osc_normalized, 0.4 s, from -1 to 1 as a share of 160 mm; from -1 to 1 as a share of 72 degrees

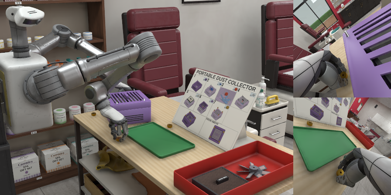R 398 -153 18, 0 0 -100, 44 -90 0, 20, tips 15 32 135, 26 68 136, 7 68 136, -11 44 71. L 652 231 18, 0 0 -100, -100 1 0, 20, tips 15 -32 135, 26 -67 136, 7 -69 135, -11 -43 71. Base. Camera -277 -1427 669, 52 80 -31, 84 -55 -1

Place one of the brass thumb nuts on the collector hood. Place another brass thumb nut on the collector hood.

[0.000, 0.002, 0.077, -0.001, 0.001, 0.021, 0.93, 0.008, 0.059, -0.015, -0.002, -0.030, -0.008, -0.004, -0.035, -0.008, 0.000, -0.001, -0.022, -0.001, 0.003, 0.053, -0.001, 0.001, 0.021, 0.95, 0.002, -0.075, -0.026, -0.008, 0.044, -0.009, -0.006, 0.046, -0.014, 0.000, 0.002, -0.025, 0.000, 0.000, 0.000]
